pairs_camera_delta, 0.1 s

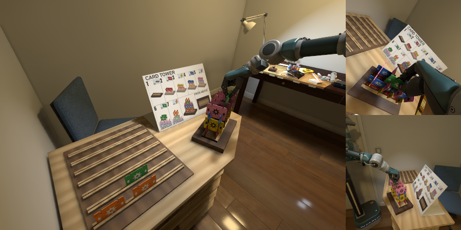R 250 -91 699, -6 83 56, -84 -35 41, 0, tips 15 39 124, 24 51 126, 6 52 125, -10 43 56, -22 41 51. Base. Camera 544, 2 -83 -56

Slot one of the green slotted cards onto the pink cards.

position x=+0 y=+1 z=+1 rotation rx=+0.1 ry=+0.1 rz=+0.1 grip=+1 thumb thumb_x=+1 thumb_y=+12 thumb_z=-4 index index_x=-2 index_y=-6 index_z=-2 middle middle_x=+0 middle_y=-5 middle_z=-2 ring ring_x=+0 ring_y=+0 ring_z=+0 little little_x=+0 little_y=+0 little_z=+0 | base forward=+0 left=+0 turn_left=+0.0
